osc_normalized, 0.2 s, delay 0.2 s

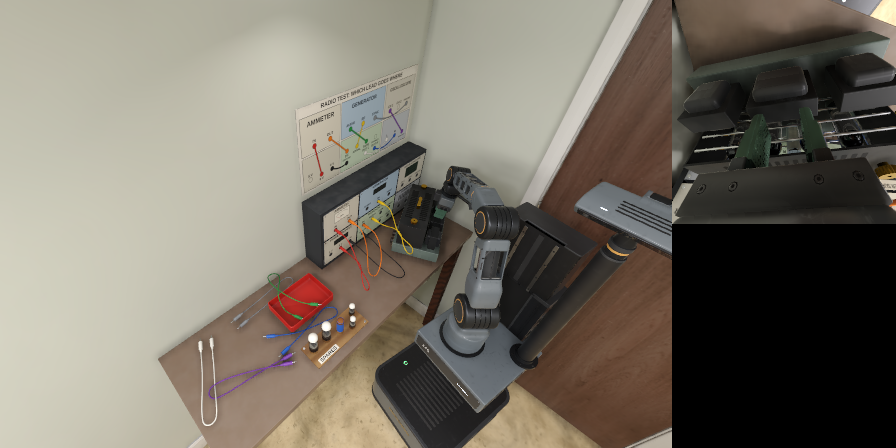R -162 -385 154, 8 -12 -99, 80 60 -1, 37. Base. Camera 768 240 1039, -40 -61 -68, -84 54 1

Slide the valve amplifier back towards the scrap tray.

[0.000, 0.000, -0.033, 0.000, 0.000, 0.000, -0.92, 0.000, 0.000, 0.000]
